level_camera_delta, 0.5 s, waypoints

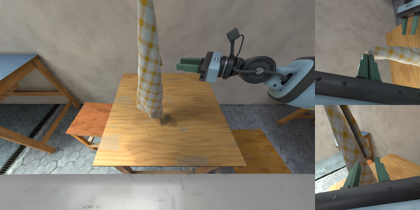R 89 206 352, -88 17 43, 44 1 90, 33. L -57 -31 340, 65 41 64, -22 91 -35, 2. Base. Head 0 52. Camera 1307, 0 78 62, 100 0 0

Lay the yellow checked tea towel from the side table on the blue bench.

R482502528497471494492 L501501500500501500503 B500500500 E499499
